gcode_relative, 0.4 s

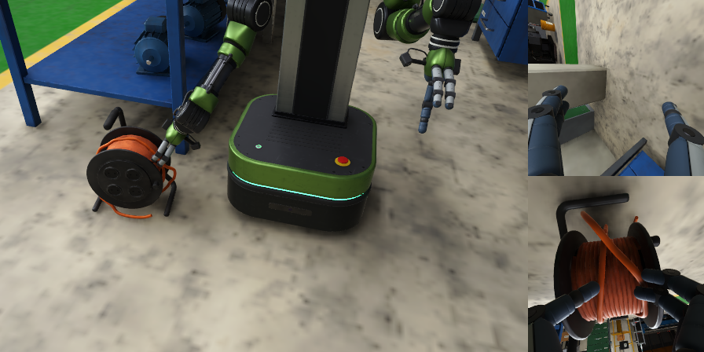R 237 -442 210, 17 -55 -82, 98 20 7, 46, tips 0 -29 129, 12 39 131, -12 29 129. L 429 280 604, 77 0 -64, -64 0 -77, 126, tips 0 75 145, 12 -74 147, -12 -74 147. Camera 1296 75 1042, -78 -13 -61, -21 98 7

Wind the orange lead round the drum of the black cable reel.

T1 G91 G1 X-0.6 Y23.2 Z50.8 A4.2 B0.8 C0.3 S41.8
T1 M100 (index) 0.0 -8.0 -1.3
T1 M100 (middle) 0.0 -0.5 1.4
